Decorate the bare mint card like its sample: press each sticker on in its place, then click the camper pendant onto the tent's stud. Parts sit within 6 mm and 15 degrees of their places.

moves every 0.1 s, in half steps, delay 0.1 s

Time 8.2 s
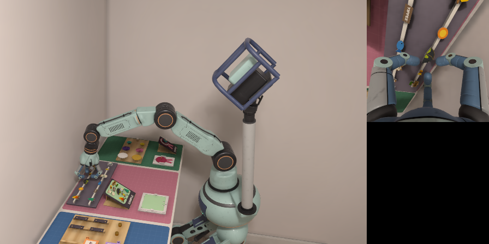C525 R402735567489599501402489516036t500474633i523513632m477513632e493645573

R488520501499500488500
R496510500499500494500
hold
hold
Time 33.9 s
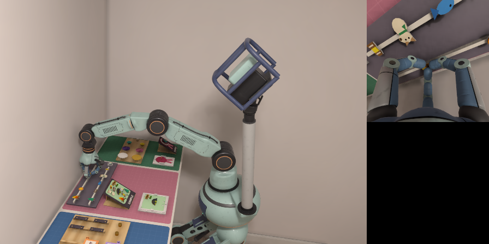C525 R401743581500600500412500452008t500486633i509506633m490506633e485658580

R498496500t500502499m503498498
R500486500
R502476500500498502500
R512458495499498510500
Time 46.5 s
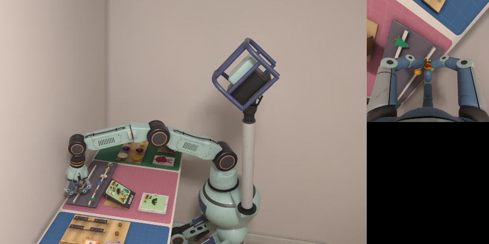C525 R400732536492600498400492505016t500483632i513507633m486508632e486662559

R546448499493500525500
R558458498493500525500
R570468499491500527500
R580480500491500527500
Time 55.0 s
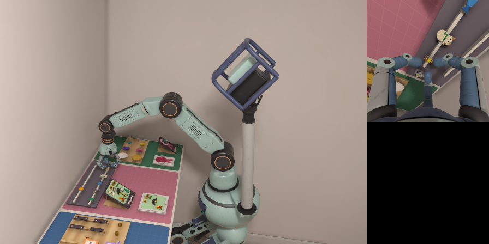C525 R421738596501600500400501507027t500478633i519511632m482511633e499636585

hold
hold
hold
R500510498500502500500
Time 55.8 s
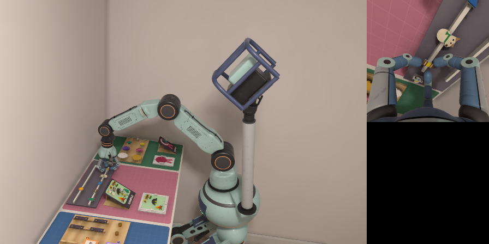C525 R421743596500600500400500509027t500478633i519511632m482511633e497639586

hold
hold
Rt500505500i496498500m504497500
hold
Rt500505500i496498500m504497500
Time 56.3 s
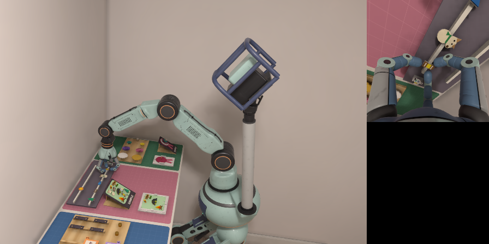C525 R421744596500600500400500509026t500479633i518510632m482511633e496639586

Rt500504500i496498500m504498500
Rt500504500i496498500m504498500
Rt500499500i496498500m505498500
R500500500i496498500m505497500
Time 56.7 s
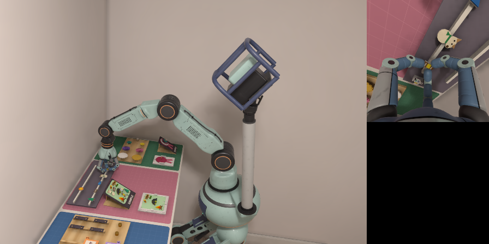C525 R421744596500600500400500509015t500484633i513508632m487507633e496639586

Rt500502499i498499499m502499499
Rt500503499i498499498m502499498
Rt500503499m502499497
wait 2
R500500500
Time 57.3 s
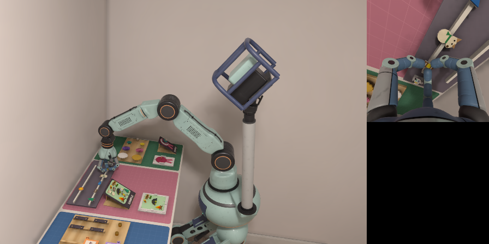C525 R421743596500600500400500509014t500485632i513507633m487507633e496639586

hold
R500498500
R500496500
R500488500
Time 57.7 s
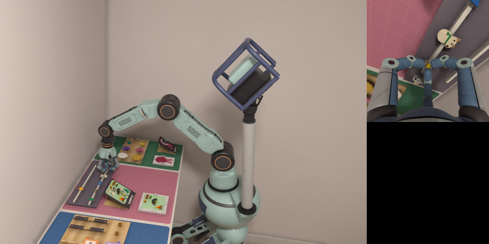C525 R421743596500600500400500509014t500485633i513507633m487507633e496639586

R504478498500500502500
R522462484501500510500
R543452469502502518500
R560458458501504526500
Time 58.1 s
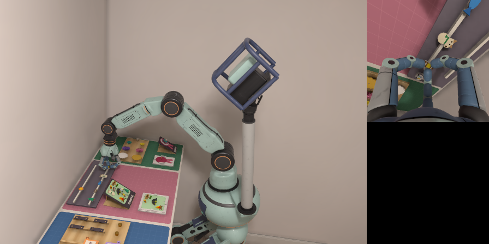C525 R424737594495600500401495509014t500485633i513507633m487507633e501634585

R571472448499504530500
R577480446497504532500
R579486444498502534500t500502499m503500499
R579492446495502533500
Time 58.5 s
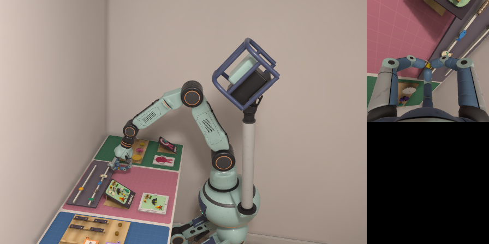C525 R439731583471596500405471512014t500485633i513507633m487507633e521617580

R581496443491502531500
R581498443490502521500
R579498446489502511500
R565500451492502501500
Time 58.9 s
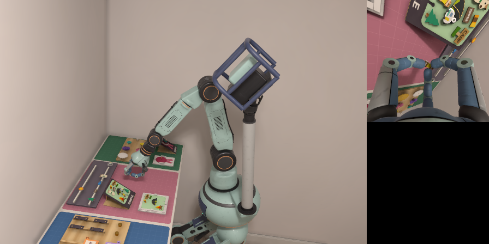C525 R456730571452588495413453516014t500485633i513508633m488507633e539608577

R554500456493500491500
R552500454496500480500
R558502454497502474500
R563506449499502468500
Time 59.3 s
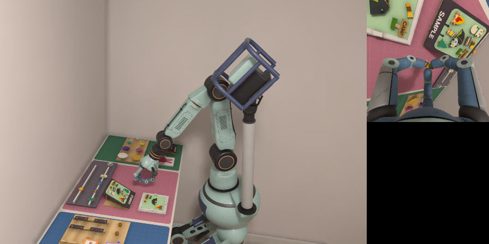C525 R469730561460591492409462518014t500485632i513508633m488507633e548606578

R569508445500502464500
R570512442504502463500
R570518442506502465500
R569530445509504467500
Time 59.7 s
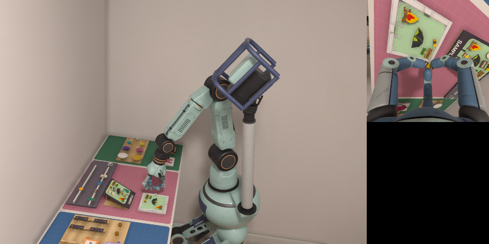C525 R485732549483598494403485520014t500485632i513508633m488507633e549605577

R559538452509504473500
R537538468506502483500
R517534486501500492500
R506520497
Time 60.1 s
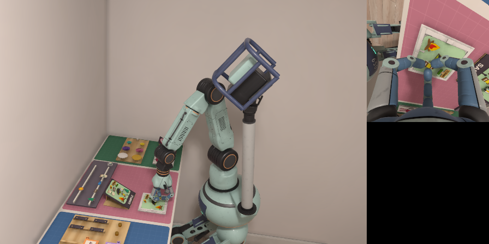C525 R496740541499600501402499522014t500485632i513508633m488507633e541608571

hold
hold
hold
R500510500500502500500
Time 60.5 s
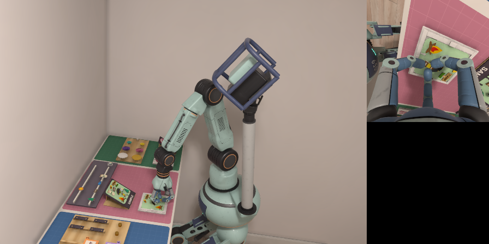C525 R497742541500600500402500522014t500485632i513508633m488507633e539609570

R500518502500504500500
R498520502500504500500
R498514500t500501499i498500499m502499499
R500508500i499500500m501500500
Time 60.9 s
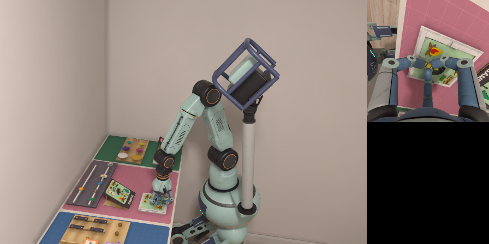C525 R497745541500600500403500524014t500485632i513508633m488507633e536610569

Rt500499500i501501500m499501500
Rt500496500i503502500m497502500
Ri504502500m496502500
Ri503501500
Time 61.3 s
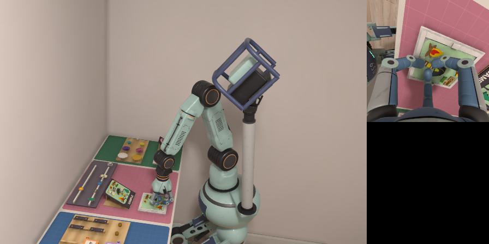C525 R497746541500600500403500524018t500483632i514509633m486508633e536611568

Rm498501500
hold
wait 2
R500486498498500500500
R501476494496500498500t500496501i503502500m497502500
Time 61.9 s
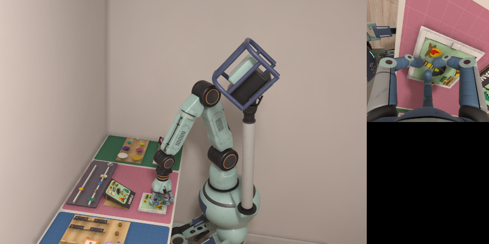C525 R497745541500600500403500524022t500482632i517509633m484510633e536611568

R504486481485502495500
R505500471477500494500
R504508476481500494500t500498500
R503510486490500497500
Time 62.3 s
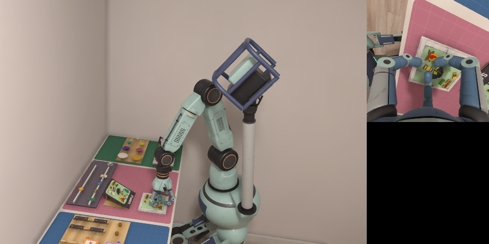C525 R498743536503599488403506524029t500478633i519511633m481511633e538609570

R501508494494500499500
R500506500
R498504502
R500504502
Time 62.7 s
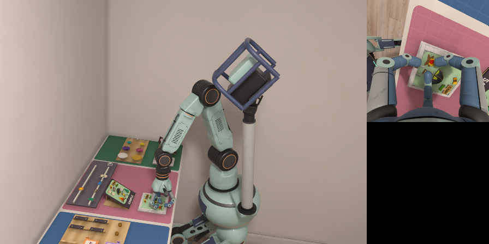C525 R498745535504599485403508524029t500477633i520511633m481511633e536610570

R500504502m499500500
R500504500
R500504500m497501501
R500504500
R500504500
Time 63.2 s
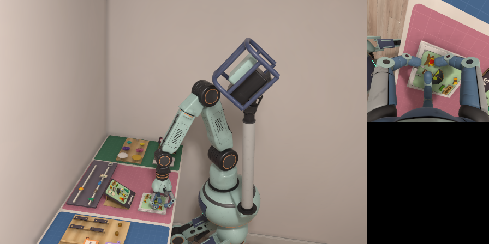C525 R498745535504599485403508524029t500477633i520511633m482511631e535611569

Rm496502503
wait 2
R502492496m495503504
R499480492
R489464487502502500500m498501502
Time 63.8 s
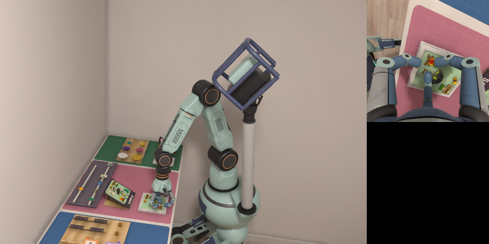C525 R498744535504599485403508524031t500477633i520511633m479512633e536610570

R472450483504504500500m501499499
R445444477506506501500m502499499
R423446474510508501500m503499499
R411452475510510501500m502499499
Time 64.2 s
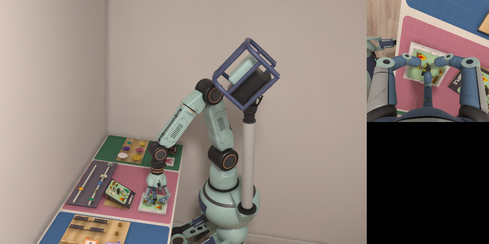C525 R489733531503599488404506527031t500477633i520511633m479512634e539609571

R401456480510510503500
R402462488513510505500
R401464492511510505500
R399468494508510503500
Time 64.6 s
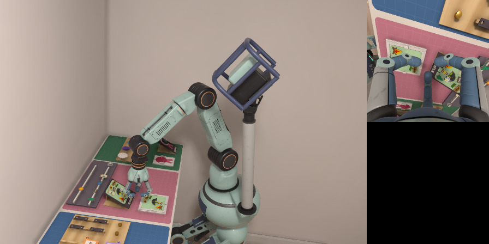C525 R468723527501600497406502535030t500477633i520511633m480512633e531613566

R395472499504510502500
R396480503502510502500
R396484507500510502500
R397494513500510502500
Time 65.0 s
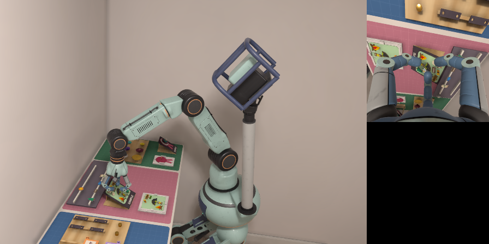C525 R445717527501600500409501542030t500477633i520511633m480511633e519621562

R397508517500512502500
R404532520500512502500
R418554525500510502500
R444574522500508502500
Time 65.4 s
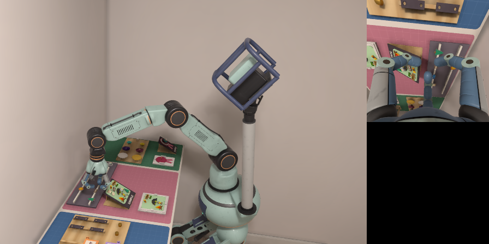C525 R423721531501600500413500550030t500477633i520511633m480511633e503635559

R466586518500508502500
R485570510498506502500
R496548502
R500524500
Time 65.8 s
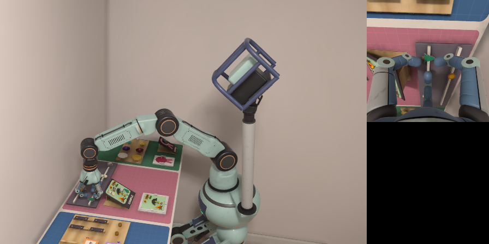C525 R416737534500600500416501555030t500477633i520511633m480511633e494646559

hold
hold
hold
hold
R500510500500502500500
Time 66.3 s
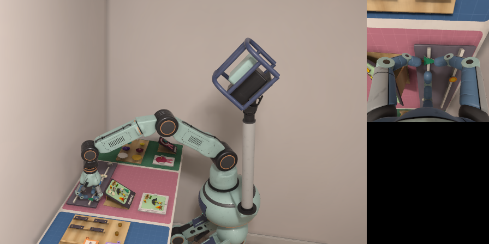C525 R416739534500600500416500554030t500477633i520511633m480511633e494647559

R500520500
R500520500
R502516500
R502510500
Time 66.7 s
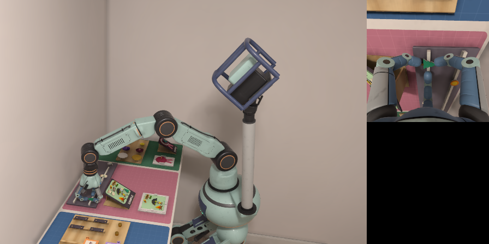C525 R416743534500600500417500555030t500477633i520511633m480511633e493648559

hold
hold
Rt500505500i495497500m504497500
hold
Rm505497500
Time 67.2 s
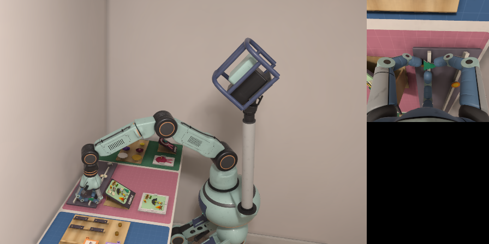C525 R416743534500600500417500555026t500479633i518510633m482510633e493649559

Rt500504500i495497500m505498500
Rt500504500i495497500m505498500
Rt500504500i499500500m505497500
Rt500501498i496498497m503498498
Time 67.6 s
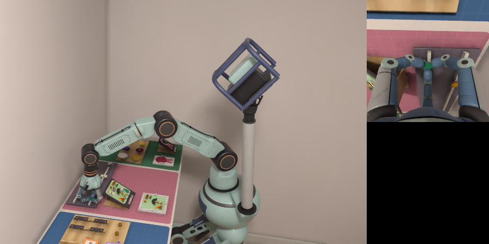C525 R416743534500600500417500555018t500483634i515508634m486508634e493649559

hold
hold
Ri496499497m502499498
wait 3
R500498500
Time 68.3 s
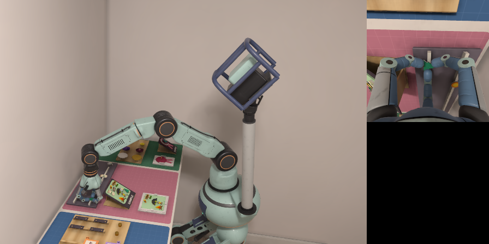C525 R416743534500600500417500555018t500482632i515508633m486508633e493649559

hold
R500496500
R500486500
R500472498
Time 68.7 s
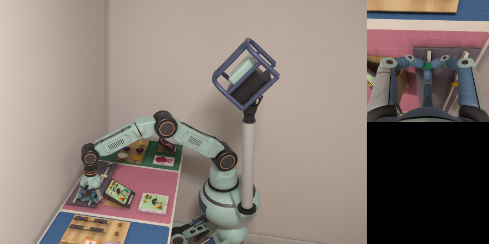C525 R416743534500600500417500555018t500482632i514508632m486508633e493648559

R506446495500502502500
R516424494499502506500
R531420491494502517500
R543432490491502527500
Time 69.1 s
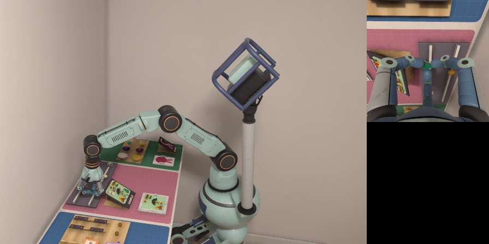C525 R419730533496600498417497556018t500482632i514508632m486508633e498642560

R558446494489502531500
R570460497487504533500
R578474498485504532500
R583486502485502532500
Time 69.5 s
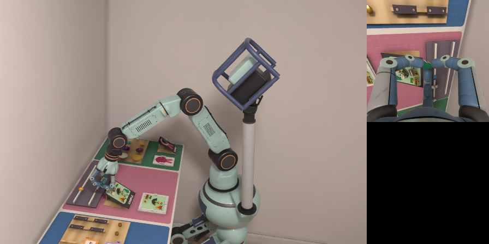C525 R431719531471595490421483559018t500482632i514508632m486508633e518621565

R581496506485502530500
R579502508487502528500
R569506509488502521500i498499499
R557508506491502513500
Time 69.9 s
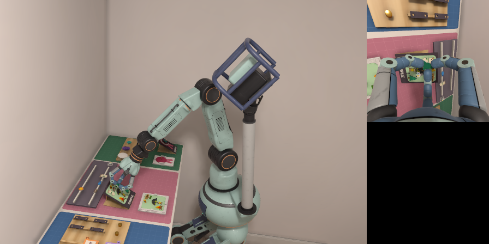C525 R448717533450585481427472563018t500482632i514508632m486508633e538609572

R555512506494502505500
R557512506496500498500
R553512509499502494500
R549514509501502492500
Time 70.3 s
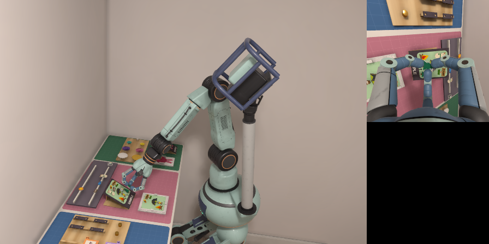C525 R460719534448582477429473564018t500482632i514508632m486508633e546606576

R541512508503502490500
R539512508505502485500
R545514509506502479500
R558520512509502471500
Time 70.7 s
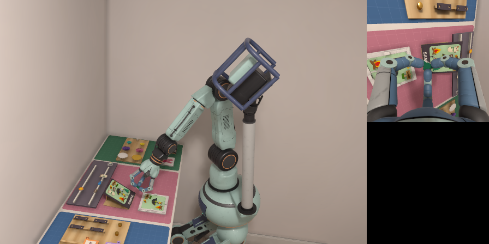C525 R470722537455587480428478565018t500482632i514508632m486508633e551605578

R564524518513502469500
R567528521513502467500
R567532525513502467500
R563536528515504466500
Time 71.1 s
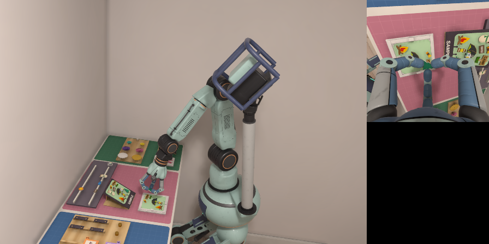C525 R485728541477597489425489565018t500482632i514508632m486508633e552605578

R557542530515504468500
R549548531513502471500
R531546523508502481500
R513536513
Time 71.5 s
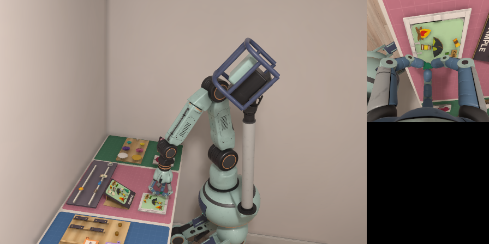C525 R497738548498600499425500566018t500482632i514508632m486508633e546606575

R505520506502500498500
R502506502
hold
Ri499498500m504499498
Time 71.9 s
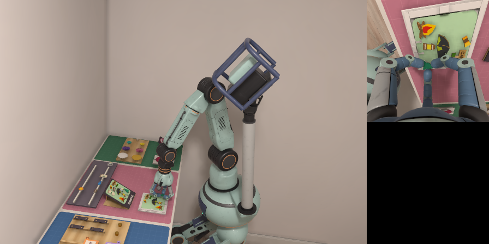C525 R498742549500600500425500566018t500482632i514508632m486508633e541608573

R500502500
R500510500500498500500
R500518500
R498518500500498500500
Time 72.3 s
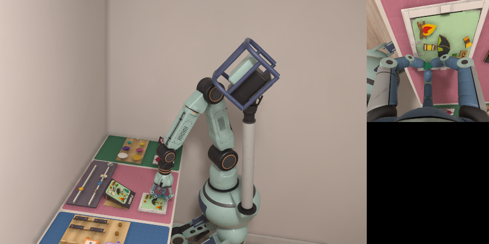C525 R498743549500600500424500566018t500482632i515507633m486508633e541608573

R498514500i498500499m502499499
R500508500t500501500i499500500m501500500
Rt500499500i501501500m499501500
Rt500496500i503502500m497502500
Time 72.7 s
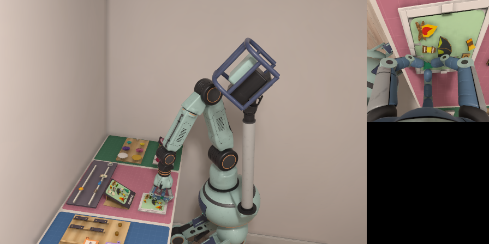C525 R498746549500600500424500565018t500483632i514507633m486508633e538609571

Rt500495500i504502500m496502500
Rt500497500
Ri504502501
Ri504502501
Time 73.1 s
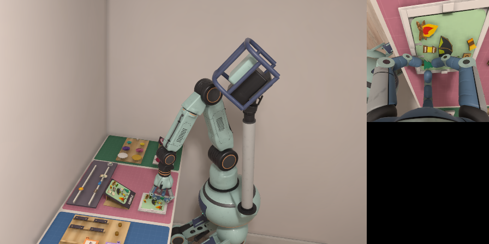C525 R498746549500600500424500565024t500478632i516508632m482511633e538609571

Ri504502502
Ri504502502
Ri504502502
Ri504503502
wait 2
R498488502502500500500
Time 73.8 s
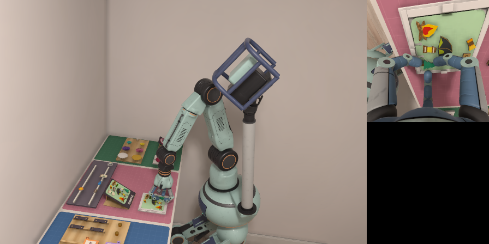C525 R498746549500600500424500565027t500478632i519510633m482511633e538609572

R494478505504500504500t500499500i503502501m499501500
R487486511509500511500i501501500m498501500
R480500518516500516500i499500499
R482506516514500515500
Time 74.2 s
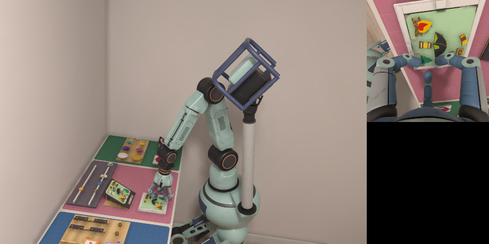C525 R496743551494600505424492565030t500478632i522511634m481511633e541608573

R489508509507500509500
R496508504i499500499
R500506500
R502504498
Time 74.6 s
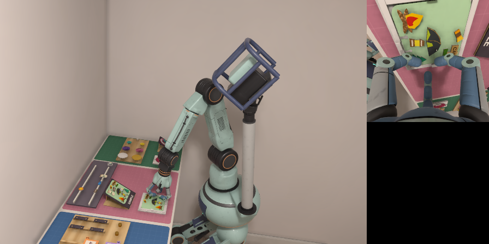C525 R494744553488599510425485564030t500477632i520511633m480512633e540609571

R502504500
hold
R500504500
hold
Rt500499502
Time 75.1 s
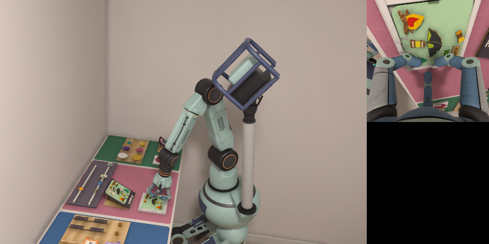C525 R494745553488599510425485564029t500478631i520511633m480512633e539609571

R500504500
hold
hold
Rt500497503
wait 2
R496492502t500496504
R493480507
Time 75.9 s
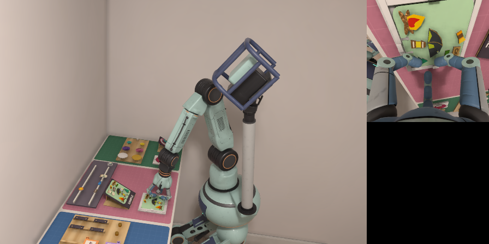C525 R494745553489599509425485564029t500478632i520511633m480512633e539609571

R486464518498502504500t500499501
R477456529495504509500t500501499
R458458541490510517500t500502498
R441468548487514526500
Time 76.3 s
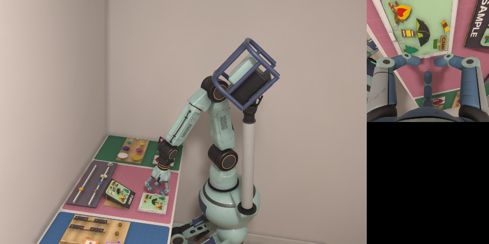C525 R490737557484599507427484567031t500476634i520511633m480512633e545606575

R431478551485516528500
R428482548485516528500
R432486539487514528500
R439490532489512525500
